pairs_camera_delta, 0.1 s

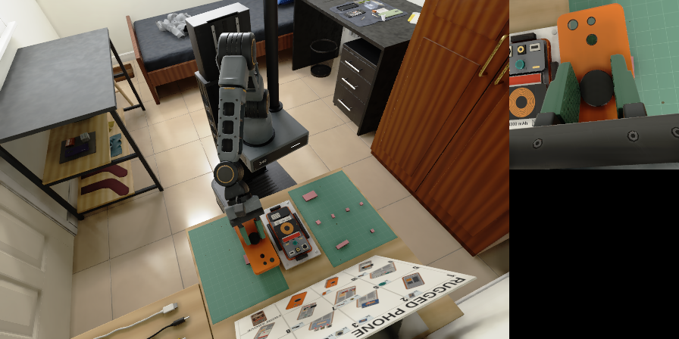R -1 185 726, 37 93 -1, -91 36 -19, 33. Base. Camera 749, -8 -63 -77

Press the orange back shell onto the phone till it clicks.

position x=+46 y=-20 z=+11 rotation rx=+0.1 ry=+0.6 rz=+0.8 grip=-32 | base forward=+0 left=+0 turn_left=+0.0
